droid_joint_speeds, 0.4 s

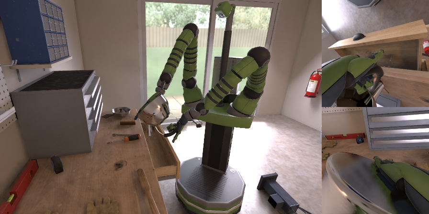R joints -63 30 -68 133 -28 0 99, 571 -219 148, 31 45 -84, 53 -81 -25, 32, tips 62 122 85, 27 162 112, 4 174 119. L joints -11 49 15 117 137 17 41, 605 -150 97, 75 -64 -15, 50 40 77, 0, tips 79 -110 90, 22 -38 67, 4 -40 62. Torso joints 510. Camera 1408 325 584, -80 -49 -35, -53 85 1

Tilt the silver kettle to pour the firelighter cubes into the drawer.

[-0.21, 0.45, -0.18, 0.00, 0.00, -0.04, -0.02, 0.73, -0.003, 0.001, -0.003, 0.000, 0.000, 0.000, 0.000, 0.000, 0.000, 0.11, 0.26, 0.02, 0.03, 0.03, 0.62, -0.04, 1.00, 0.000, 0.000, 0.000, 0.000, 0.000, 0.000, 0.000, 0.000, 0.000, 0.001]
